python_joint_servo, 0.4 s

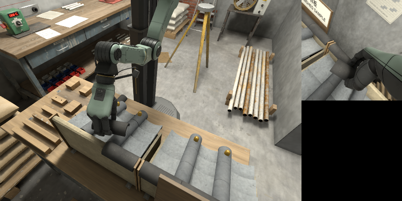R joints 81 39 80 9 -83 -11, 238 -703 283, 1 1 -100, 37 -93 0, 46, tips 19 23 149, 31 88 150, 9 88 149, -14 51 68. Torso joints 715. Base. Camera 557 -910 788, -38 58 -72, 81 58 3
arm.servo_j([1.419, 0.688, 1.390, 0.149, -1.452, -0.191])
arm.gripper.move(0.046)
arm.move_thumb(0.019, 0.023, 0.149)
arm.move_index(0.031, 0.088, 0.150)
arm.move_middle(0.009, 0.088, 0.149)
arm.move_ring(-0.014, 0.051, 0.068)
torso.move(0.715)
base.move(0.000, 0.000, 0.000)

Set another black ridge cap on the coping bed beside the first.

arm.servo_j([1.445, 0.831, 1.107, 0.019, -1.294, -0.024])
arm.gripper.move(0.031)
arm.move_thumb(0.020, 0.044, 0.145)
arm.move_index(0.030, 0.077, 0.148)
arm.move_middle(0.008, 0.078, 0.147)
